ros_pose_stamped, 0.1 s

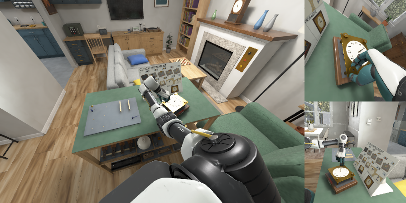R 481 -468 99, 1 0 -100, -56 -83 0, 16, tips 15 30 124, 24 62 125, 6 59 125, -10 43 56, -22 42 51. Base. Head -35 46. Camera 57 -50 698, 57 -40 -72, -58 -81 0
pose: {position: {x: 0.4812, y: -0.4677, z: 0.0994}, orientation: {x: -0.956, y: 0.293, z: -0.005, w: 0.001}}
gripper: {position: 0.0162}
thumb: {thumb_x: 0.0147, thumb_y: 0.0297, thumb_z: 0.1243}
index: {index_x: 0.0239, index_y: 0.0625, index_z: 0.1251}
middle: {middle_x: 0.0056, middle_y: 0.0592, middle_z: 0.1248}
ring: {ring_x: -0.0101, ring_y: 0.0433, ring_z: 0.0557}
little: {little_x: -0.0218, little_y: 0.0415, little_z: 0.0510}
base: {forward: 0.0000, left: 0.0000, turn_left: 0.000}
head: {pan: -0.619, tilt: 0.800}

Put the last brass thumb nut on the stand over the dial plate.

pose: {position: {x: 0.4826, y: -0.4665, z: 0.0984}, orientation: {x: -0.891, y: 0.454, z: 0.000, w: 0.002}}
gripper: {position: 0.0014}
thumb: {thumb_x: 0.0184, thumb_y: 0.0429, thumb_z: 0.1209}
index: {index_x: 0.0222, index_y: 0.0542, index_z: 0.1222}
middle: {middle_x: 0.0056, middle_y: 0.0555, middle_z: 0.1234}
ring: {ring_x: -0.0104, ring_y: 0.0428, ring_z: 0.0558}
little: {little_x: -0.0211, little_y: 0.0409, little_z: 0.0517}
base: {forward: 0.0001, left: 0.0000, turn_left: 0.000}
